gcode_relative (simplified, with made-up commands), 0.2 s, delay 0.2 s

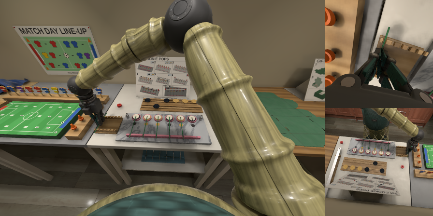R 545 382 35, 1 0 -100, -1 -100 0, 3. Camera 135 4 503, 75 3 -66, 4 -100 0

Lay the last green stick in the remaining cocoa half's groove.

G91 G1 X-0.3 Y-1.4 Z11.2 A0.0 B0.0 C0.0 S0.0
